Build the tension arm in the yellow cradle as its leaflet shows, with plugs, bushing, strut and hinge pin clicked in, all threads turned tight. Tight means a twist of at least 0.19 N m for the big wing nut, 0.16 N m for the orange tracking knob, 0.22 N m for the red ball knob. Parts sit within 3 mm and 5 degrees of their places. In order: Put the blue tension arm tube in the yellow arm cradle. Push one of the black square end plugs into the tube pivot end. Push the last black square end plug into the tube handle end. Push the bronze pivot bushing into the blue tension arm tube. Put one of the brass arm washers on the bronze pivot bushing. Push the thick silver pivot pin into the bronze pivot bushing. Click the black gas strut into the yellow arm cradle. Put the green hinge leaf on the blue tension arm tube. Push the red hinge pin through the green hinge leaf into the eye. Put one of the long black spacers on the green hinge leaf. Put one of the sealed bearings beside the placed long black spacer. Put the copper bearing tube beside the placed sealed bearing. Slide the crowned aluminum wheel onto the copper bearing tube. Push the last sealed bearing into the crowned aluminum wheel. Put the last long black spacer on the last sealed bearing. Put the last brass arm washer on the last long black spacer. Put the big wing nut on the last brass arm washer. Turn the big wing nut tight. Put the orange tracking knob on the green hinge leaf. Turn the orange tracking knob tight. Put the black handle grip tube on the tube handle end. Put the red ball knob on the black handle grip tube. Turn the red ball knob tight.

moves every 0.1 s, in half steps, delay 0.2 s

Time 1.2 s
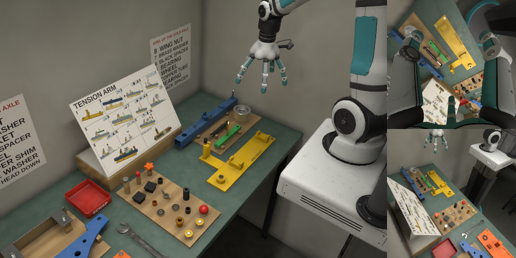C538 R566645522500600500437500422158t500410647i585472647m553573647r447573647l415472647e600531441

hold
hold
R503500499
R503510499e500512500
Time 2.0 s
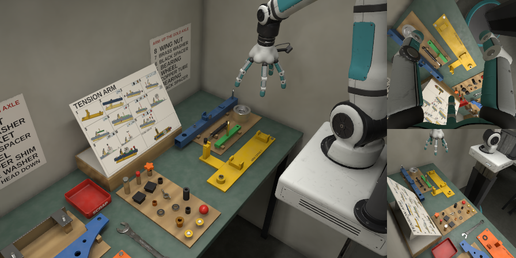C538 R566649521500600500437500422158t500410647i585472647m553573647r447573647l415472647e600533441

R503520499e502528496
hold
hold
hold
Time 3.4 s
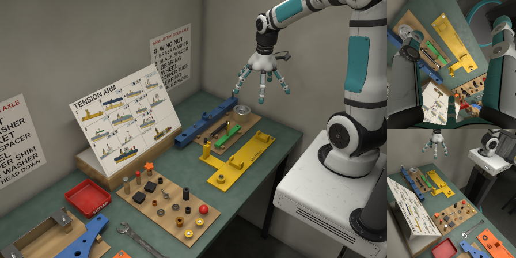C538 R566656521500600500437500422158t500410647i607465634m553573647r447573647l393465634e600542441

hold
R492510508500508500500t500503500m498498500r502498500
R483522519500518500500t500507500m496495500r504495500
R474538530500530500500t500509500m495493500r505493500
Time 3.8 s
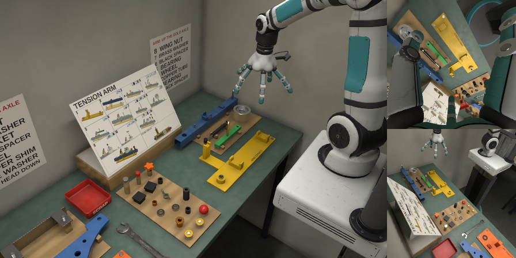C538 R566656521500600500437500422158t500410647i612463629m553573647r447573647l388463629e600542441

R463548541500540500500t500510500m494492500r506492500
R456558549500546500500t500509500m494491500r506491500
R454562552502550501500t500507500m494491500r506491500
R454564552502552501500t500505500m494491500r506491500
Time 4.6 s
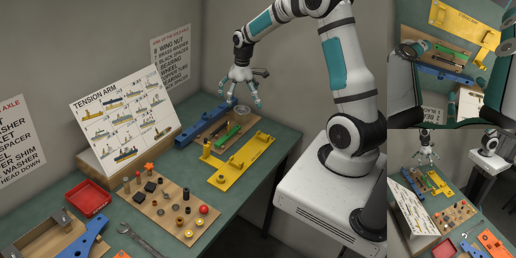C538 R549678540501600499404501473121t500429647i613463629m539554647r461554647l387463629e586556466

R452562552502552501500t500508500m494491500r506491500
R452562552502552501500t500509500m493491500r507491500
R452562552502550501500t500508500m493491500r507491500
R456558549502548501500t500508500m497495500r503495500
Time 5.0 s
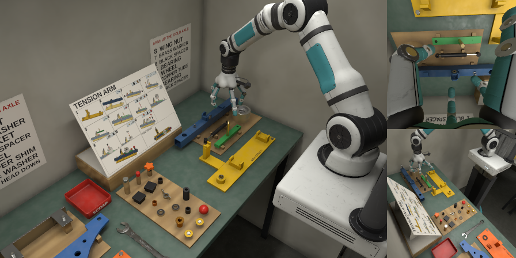C538 R538693552501600499401501513096t500438647i613463629m531543647r469543647l387463629e577571479

R460552544504544502500t500509500m497495500r503495500
R467544536504536502500t500510500m498496500r502496500
R475534529502528501500t500511500
R483522519502520501500t500508498i499500501m495493498r505493498l501500501
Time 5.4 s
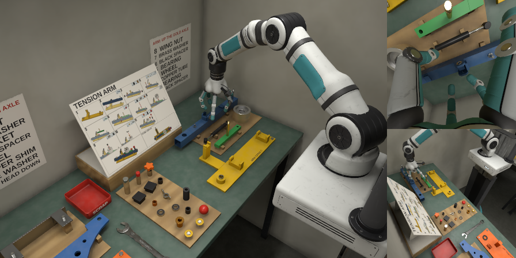C538 R528706563501600499412501548076t500449647i613463629m526535647r474535647l387463629e570589488

R491512511501512503500t500502500i500500501m499500500r501500500l500500501
R496504505501506503500t500502499m499500499r501500499
Rt500500501m502503500r498503500
Rt500501500
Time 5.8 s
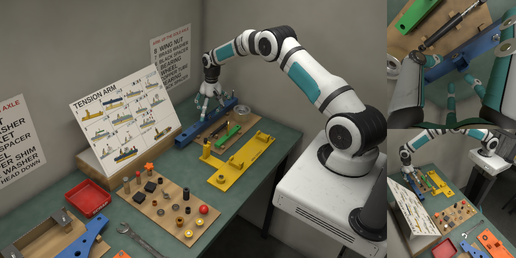C538 R523712568500600500422500562060t500460646i613463629m522530646r478530646l387463629e568599491

hold
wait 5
R503496497
hold
hold
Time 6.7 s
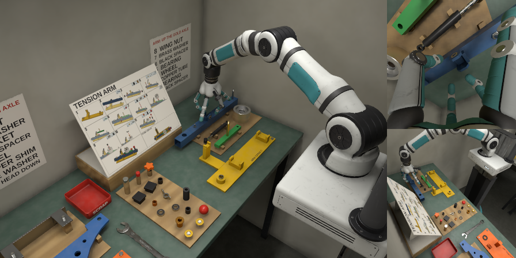C538 R523712568500600500422500563065t500460646i613463629m524533646r476533646l387463629e568599491

hold
R501510498t500503500m498498500r502498500
R503522499t500505500m498497500r502497500
R503534499m498497500r502497500
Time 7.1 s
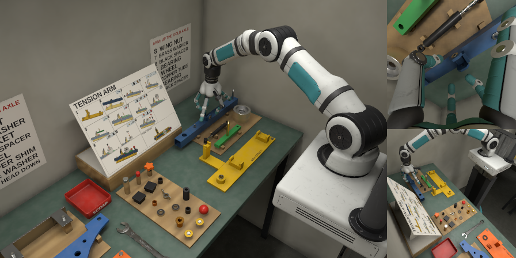C538 R523712568500600500422500563065t500460646i613463629m524533646r476533646l387463629e568598491

R503540497501500498500t500505500m498497500r502497500
R503540497t500505500m498497500r502497500
R501534498500500500500t500504500m498497500r502497500
R503524499t500504500m498497500r502497500
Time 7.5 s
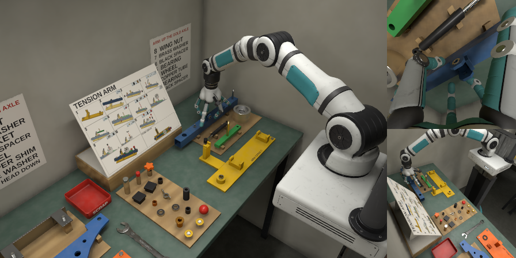C538 R524721568501600500422500563055t500466646i613463629m521529646r479529646l387463629e567603493

R503514499t500504500m498497500r502497500
R501506498t500504500m498497500r502497500
Rt500504500m498497500r502497500
R501498498t500499500m498497500r502497500
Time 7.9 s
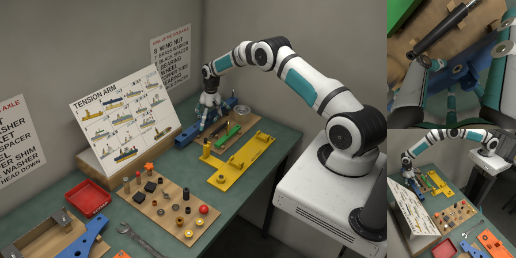C538 R524726568500600500422500563046t500472646i613463629m519526646r481526646l387463629e567608494

Rt500499500m498497500r502497500
Rt500507497m498497498r502497498
Rt500519491i497501502m492489494r508489494l503501502
Rt500529483i494502505m487482488r513482488l506502505
Rt500530482i494502505m486479487r514479487l506502505
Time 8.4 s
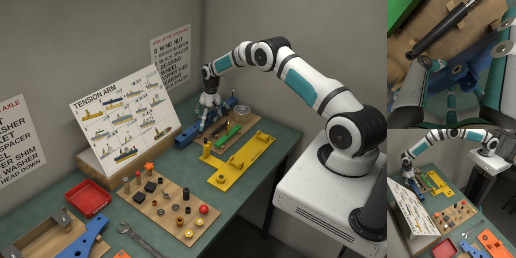C538 R524726568500600500422500563040t500473646i612463630m517523646r483523646l388463630e567608494

Rt500528482i494502505m488479487l506502505
Ri494502505m489479488r511479488l506502505
Ri494502504m490479488r510479488l506502504
Ri494502504l506502504
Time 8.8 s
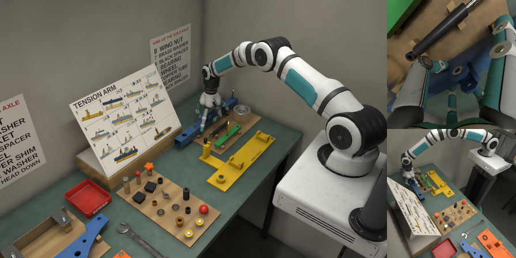C538 R524726568500600500422501563036t500475646i605466636m514523645r486523645l395466636e567608494

R500492500i494502504l506502504
R500478500i493502504m491478488r509478488l507502504
R502458496i493502504l507502504
R511432485
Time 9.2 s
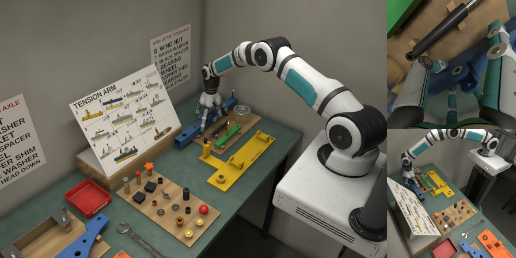C538 R524726568501600500422501563036t500475646i598468641m514523645r486523645l402468641e567608494

R521412470i495502503m488480487r512480487l505502502
R532400450
R540406436
R546420426
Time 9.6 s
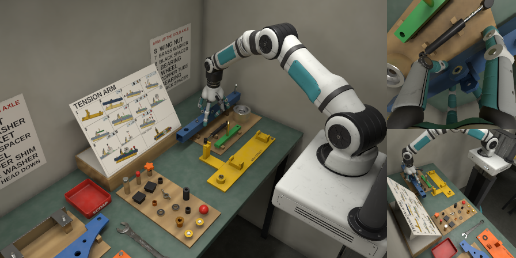C538 R527714564500600500422500563036t500475645i591470644m513523645r487523645l410470644e569596491

R550430423
R550434421m491479488r509479488
R551442420
R553470416
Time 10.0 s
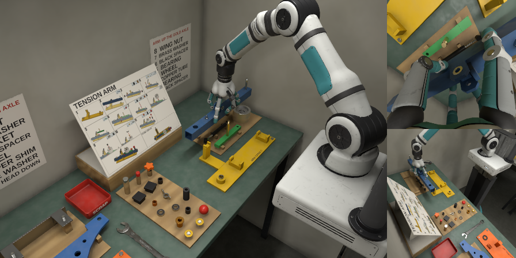C538 R537699548500600501422500563035t500475646i590471645m512523645r488523645l411471645e575573480

R555498417
R551528420
R549544425t500528482m492478488r508478488
R547550429
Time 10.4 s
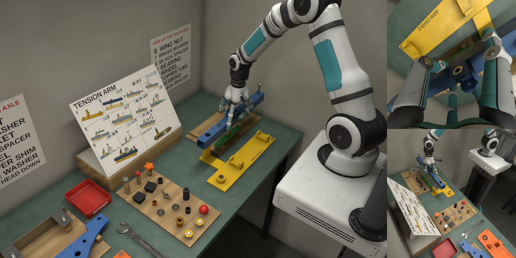C538 R549697529500600501422500563035t500475646i590471645m512523645r488523645l411471645e582560469

R542546435m490480488r510480488
R533540447
R525532461
R515520480
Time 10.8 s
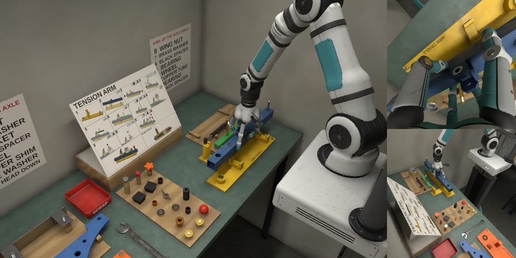C538 R558710515500600500422500563035t500475646i589471645m512523645r488523645l411471645e583559468

R506512492
R501502498
hold
hold
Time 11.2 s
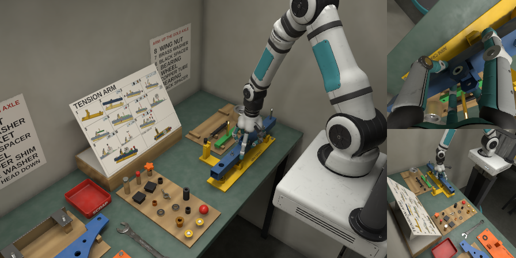C538 R560716511500600500422500563035t500475646i589471645m512523645r488523645l411471645e582561471

hold
hold
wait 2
R505500498
R507514499
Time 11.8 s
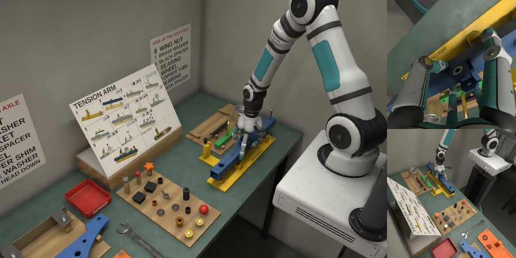C538 R560716511500600500422500563035t500475646i589471645m512523645r488523645l411471645e581562472

R507518499
R503514499
R501508498
R501504498
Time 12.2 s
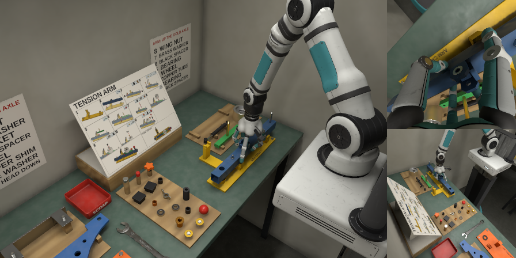C538 R561721511500600500422500563035t500475646i589471645m512523645r488523645l411471645e581565474

hold
hold
R503504499t500522488m492484492r507484492
Rt500508497m497494498r503494498
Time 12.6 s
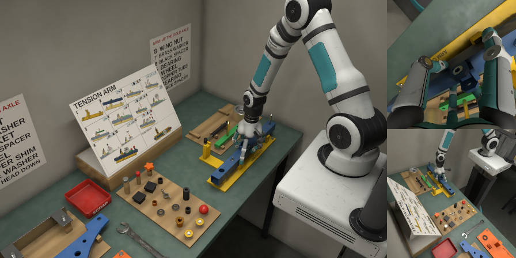C538 R561723511500600500422500563035t500475646i590471645m512523645r488523645l411471645e580567476

Rt500499500m500501500r500500501
Rr499501500
Rt500500499m501501500
R502502496t500500499i500501500r499501500
Rt500498499i501500500m503502500r497502500l498500499
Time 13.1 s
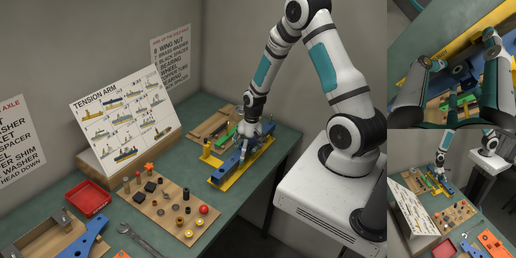C538 R561723511500600499422500563038t500472646i590470645m512524645r488524645l411471645e580567476

Rt500492500i506499497m506505501r493506501l492498496
Rt500489500i517495489m508506501r492506501l482495490
Rt500493501i518495488r493504501l483495489
Ri515496489m504502501l487496490
R503496499i508497493l495498496
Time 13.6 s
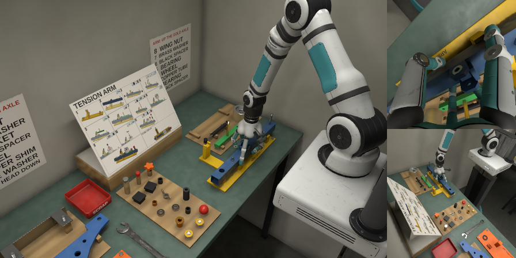C538 R561724511500600499422500563052t500465646i597468641m517528646r482529646l402468640e580567476

R503480499m502501500l493497493
R503464499m501500500l494498494
R503452499i502499498l497499497
R501448498
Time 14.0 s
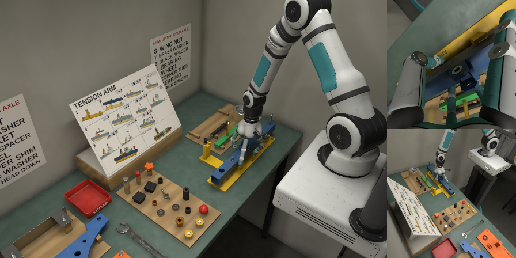C538 R561722511500600500422500563059t500462647i611464631m521530646r479530646l391464632e580566475

R501458498
R501474498i501500499
R503488499
hold
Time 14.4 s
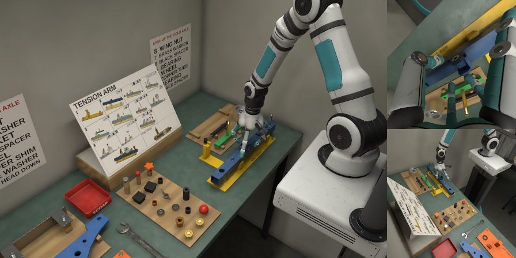C538 R561712511500600500422500563059t500462647i612463630m522531646r479530646l387463629e583559469

R503498499i502500498
hold
Rt500487500i505498494m497496500r492510500l500500499
Rt500472501r489514502l509503507
Rt500472500r490514502l515505511
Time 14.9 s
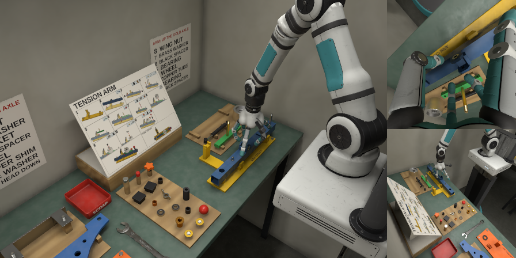C538 R561711511500600500422500563059t500462647i611464631m522531646r479530646l388463629e584558468

Rt500472497i505498494r490514501l515505511
Rt500472494r490515499l516505510
Rt500473492i506499494r489515498l516505508
Rt500480493r489514497l517506508
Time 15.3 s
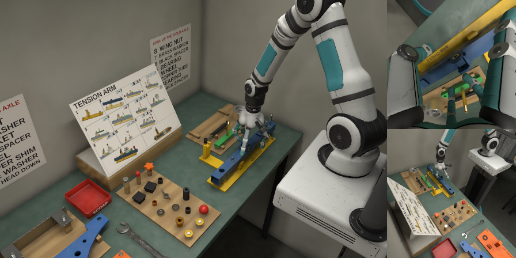C538 R561711511500600500422500563090t500430647i612463630m519527646r467546648l400467639e584558468

Rt500486495i505499494r489514496l517506506
Rt500491497r490514495l517506505
Rt500492497r490514494l518506504
Rt500492497i504498496r490514493l518506503
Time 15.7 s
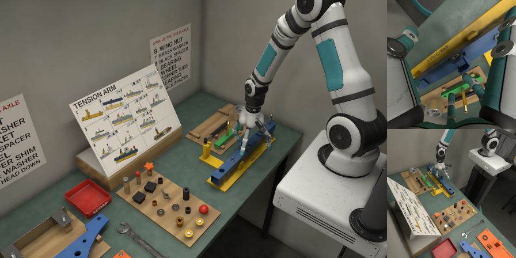C538 R561711511500600500422500563124t500401638i615463627m519527646r454564645l420474648e584558468

Rt500493497r492511494l518506502
Rt500493496i503499497r494509495l518506500
R501496498t500493495i499501501r496506497l518506499
R492486494500498500500t500493495r496505498l514504498
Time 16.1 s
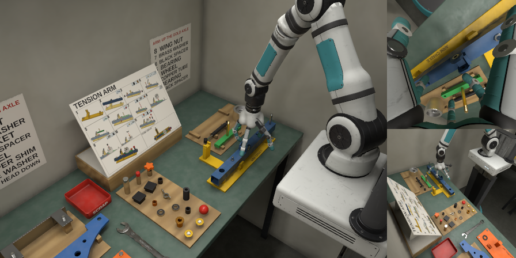C538 R561711511500600500422500563145t500391634i617462625m519527646r442580638l441481653e584558468

R479472487499494502500t500495495i499500500r497504497l511503498
R462460477501490503500i503499496r497504497l508502497
R444458468503484503500i505498495r497504497l507502497
R426472460502480505500l506502497
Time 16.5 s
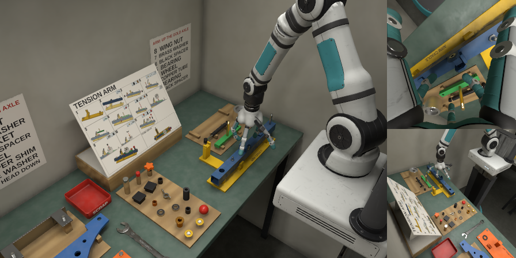C538 R559708509500600500421500561157t500382628i614463628m519527646r437587635l460487651e584557466

R415490454502476505500r497504497
R410504451502474505500i502499498r497504497
R410508451502476505500r497504497l501501499
R412510452504476506500r497504497
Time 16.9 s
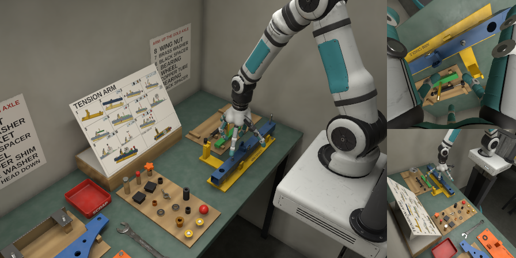C538 R543702501497600502413497549158t500381627i617462625m519527646r434590633l468489648e579554457

R414510451503474508500i499500501
R414510451501474507500
R412510452504476506500
R412512452504476506500
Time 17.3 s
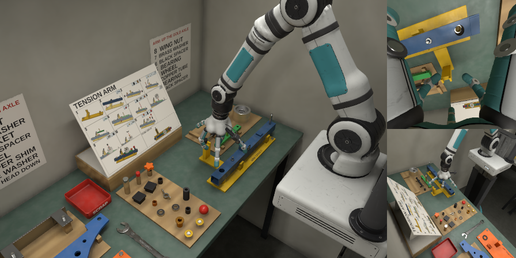C538 R523705490493600504405492531158t500381627i618462624m519527646r431595629l469490647e569556453

R412512452504474506500
R414512453504476506500
R415514454504476506500
R415518454507476505500
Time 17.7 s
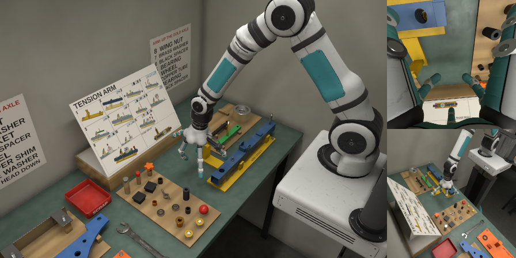C538 R502708480489599505401489511158t500381627i617462625m519527646r431595629l469490647e559561448

R415518454507476505500
R419518455504476506500
R426516460504478506500
R438516467505482504500
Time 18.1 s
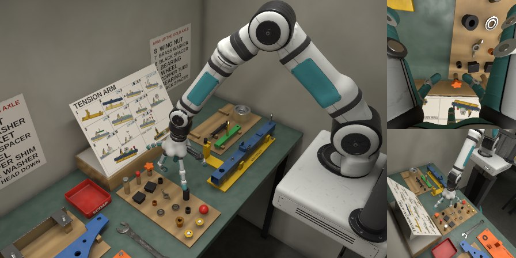C538 R482712469485599507401486493158t500381627i617462625m519527646r431595629l469490647e548568443

R453514474503486503500
R469512481501492503500
R483508489501496503500
R493502495
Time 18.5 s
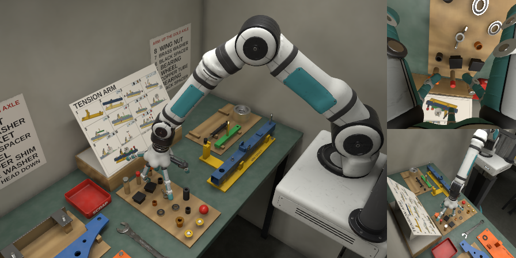C538 R467716462482598508404484478158t500381627i617462625m519527646r431595629l469490647e541575439

hold
hold
hold
hold
hold
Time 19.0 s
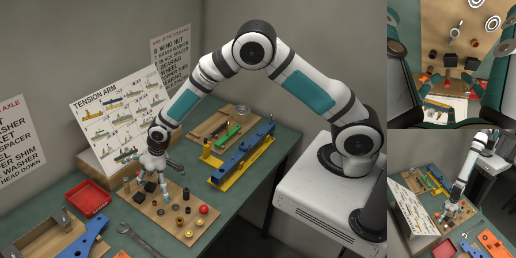C538 R465717460481598508404483476158t500381627i617462625m519527646r431595629l469490647e539577438

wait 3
R504498502
hold
R504498502
hold
hold
R504514502500498500500
R506530502
R506538502
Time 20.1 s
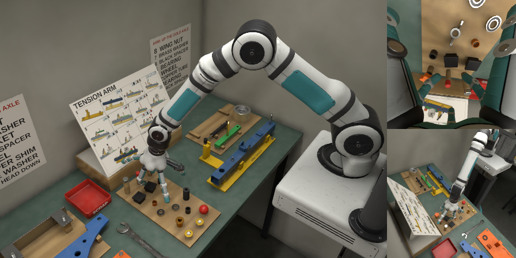C538 R465718460481598508404483476158t500381627i617462625m519527646r431595629l469490647e539577438

R504538502
R504532500
R504522500
R503508499
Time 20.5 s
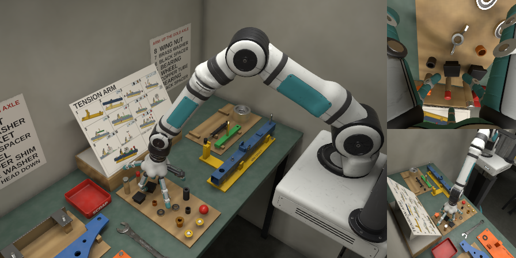C538 R465726461481598508405483475158t500381627i617462625m519527646r431595629l469490647e536582439

hold
hold
Rm495494501l508502501
Rm496494501l507502501
Rm496494501l507502501
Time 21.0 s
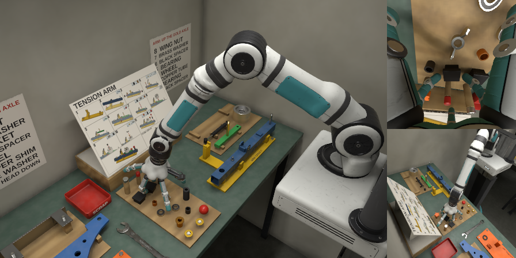C538 R466729461481598508405483475158t500381627i617462625m519527646r431595629l469490647e535584440

Rm496494500l508502500
Rm496494500l507502500
Rm495494500l507503500
Rm495494500l507504500
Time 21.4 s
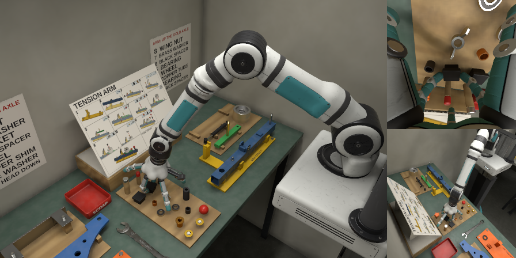C538 R465728461481598508405483475158t500381627i617462625m516522648r431595629l475492649e535584440

Rm493494499l509504499
Rm492493498
hold
hold
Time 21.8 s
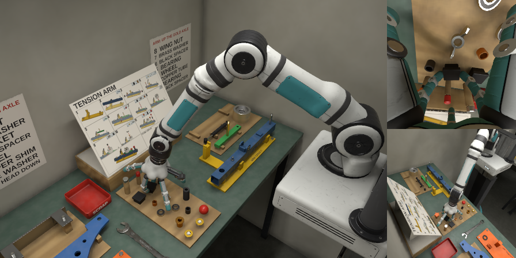C538 R465728461480598508405483475158t500381627i617462625m516521651r431595629l476491652e535584440

R504486502
R504468502
R502450501
R504444500
R503452499
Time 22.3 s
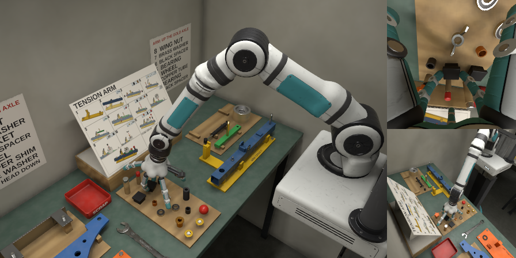C538 R465725461481598508405483475158t500381627i617462625m516520652r431595629l476490652e537582439

R502468501
hold
R502494501
hold
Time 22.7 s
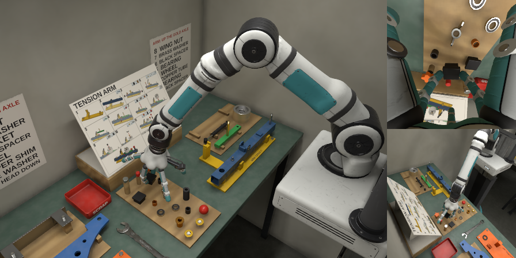C538 R466715461481598508405483475158t500381627i617462625m516520652r431595629l476490652e541575438

hold
Rr501499501
Rr508490510
Rr509487511
Rr509487511
